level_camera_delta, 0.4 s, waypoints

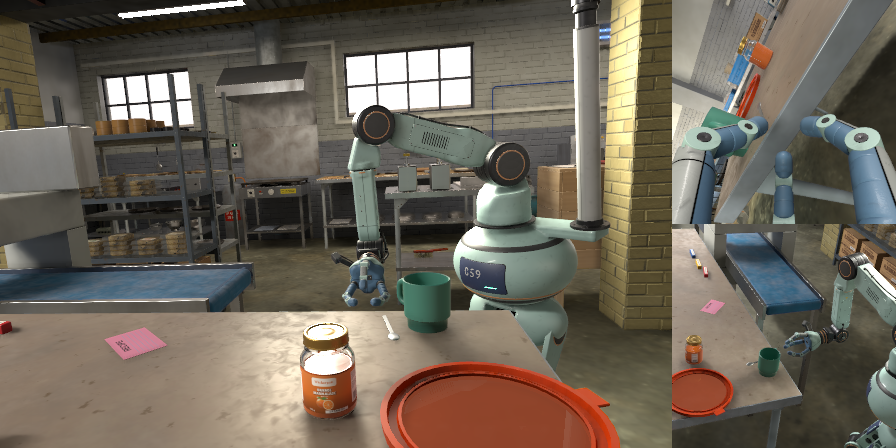R 46 325 953, -15 18 -97, 3 98 18, 36, tips 0 -26 147, 23 13 147, -22 13 146. Camera 334, -1 16 99, 100 6 0

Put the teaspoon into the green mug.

R500481490502496501489t500506500i496497500m504498501
